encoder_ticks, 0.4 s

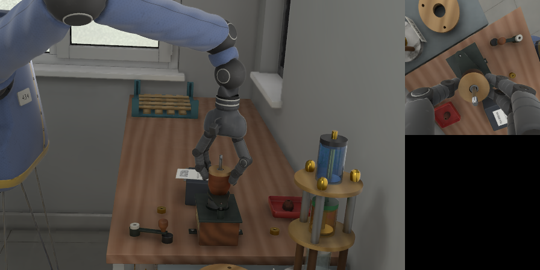R joints 131 40 -130 108 -71 27 -2, 736 -286 169, -2 0 -100, -89 45 2, 48, tips 0 -36 176, 15 35 178, -15 35 178. Torso joints 530. Base. Camera 703 -1702 737, -1 95 -31, 100 3 6
3541,2498,573,3274,1243,2351,2026,48,0,-36,176,15,35,178,-15,35,178,530,0,0,2048

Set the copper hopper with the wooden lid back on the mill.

3538,2499,574,3275,1245,2348,2027,34,0,-11,168,15,15,173,-15,17,173,530,0,0,2048
